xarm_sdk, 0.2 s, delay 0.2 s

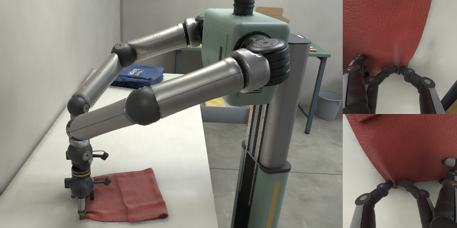R 579 -95 819, 0 0 -100, 15 99 0, 10, tips 0 -24 144, 23 100 132, 0 3 146, -23 101 130. L 583 82 819, 1 1 -100, 11 99 1, 1, tips 0 7 144, 23 -78 145, 0 -12 145, -23 -78 145. Base. Camera 548 1070 1625, -23 -88 -41, -97 23 5
right.set_servo_cartesian([578.9, -94.7, 819.0, -179.8, 0.0, 171.5])
right.set_gripper_position(65)
right.move_thumb(0.0, -24.5, 144.3)
right.move_index(23.0, 100.0, 131.5)
right.move_middle(0.0, 2.9, 146.3)
right.move_ring(-23.0, 101.2, 130.5)
left.set_servo_cartesian([583.1, 81.9, 819.3, 179.4, 0.6, 173.6])
left.set_gripper_position(9)
left.move_thumb(0.0, 7.5, 143.9)
left.move_index(23.0, -78.4, 144.9)
left.move_middle(0.0, -11.5, 145.2)
left.move_ring(-23.0, -77.8, 145.2)
base.move(0.0, 0.0, 0.0)

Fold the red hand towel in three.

right.set_servo_cartesian([577.3, -96.0, 813.9, -179.9, -0.3, 171.5])
right.set_gripper_position(0)
right.move_thumb(0.0, 1.3, 134.2)
right.move_index(23.0, 95.3, 135.7)
right.move_middle(0.0, -30.7, 121.9)
right.move_ring(-23.0, 95.4, 135.8)
left.set_servo_cartesian([583.1, 82.8, 816.7, 179.2, 0.5, 173.7])
left.set_gripper_position(0)
left.move_thumb(0.0, -16.7, 129.5)
left.move_index(23.0, -77.4, 145.4)
left.move_middle(0.0, 23.9, 122.2)
left.move_ring(-23.0, -77.3, 145.4)
